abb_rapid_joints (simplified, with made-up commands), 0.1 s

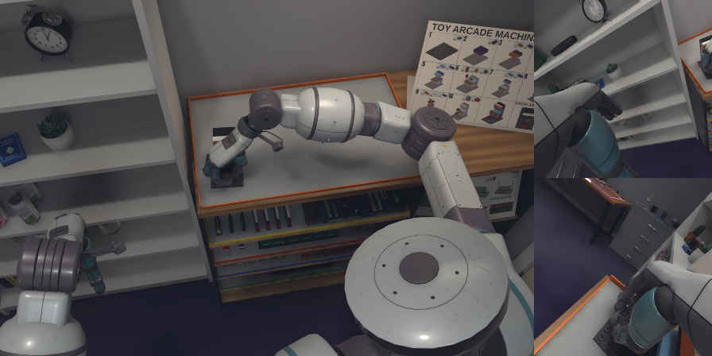R joints 119 30 -76 94 98 -63 -22, 753 81 41, 1 4 -100, 12 99 5, 21, tips 22 37 153, 35 78 154, 9 78 154. L joints 53 91 21 120 91 -90 31, 561 473 275, 0 0 -100, -100 0 0, 119, tips 21 14 152, 30 -130 154, 6 -130 154. Torso joints 271. Camera 28 340 1183, 49 -26 -83, -47 -88 0
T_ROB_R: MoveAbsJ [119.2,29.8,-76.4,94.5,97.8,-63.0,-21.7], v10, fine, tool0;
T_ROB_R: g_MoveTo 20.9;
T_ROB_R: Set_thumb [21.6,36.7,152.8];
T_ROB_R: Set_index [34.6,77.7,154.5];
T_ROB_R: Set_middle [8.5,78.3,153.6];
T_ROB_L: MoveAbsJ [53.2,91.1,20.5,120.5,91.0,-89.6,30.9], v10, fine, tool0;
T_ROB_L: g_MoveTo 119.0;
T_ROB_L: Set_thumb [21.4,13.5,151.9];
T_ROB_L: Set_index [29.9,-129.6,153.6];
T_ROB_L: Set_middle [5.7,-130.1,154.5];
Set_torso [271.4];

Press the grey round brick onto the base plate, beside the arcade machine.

T_ROB_R: MoveAbsJ [118.7,29.8,-76.6,94.4,97.5,-62.8,-22.0], v30, fine, tool0;
T_ROB_R: g_MoveTo 6.1;
T_ROB_R: Set_thumb [24.6,69.7,140.8];
T_ROB_R: Set_index [30.9,58.6,147.5];
T_ROB_R: Set_middle [7.8,65.0,148.2];
T_ROB_L: MoveAbsJ [53.1,91.3,20.5,120.4,91.1,-89.4,30.9], v10, fine, tool0;
